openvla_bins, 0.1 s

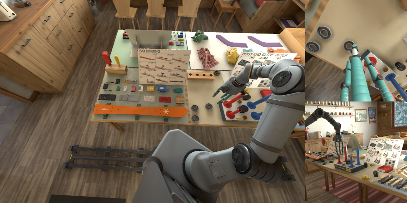R 496 -24 790, 1 43 90, 17 -89 42, 54. Base. Camera 827, 0 -44 -90

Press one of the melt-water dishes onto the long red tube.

128 128 128 128 128 128 108 128 128 128
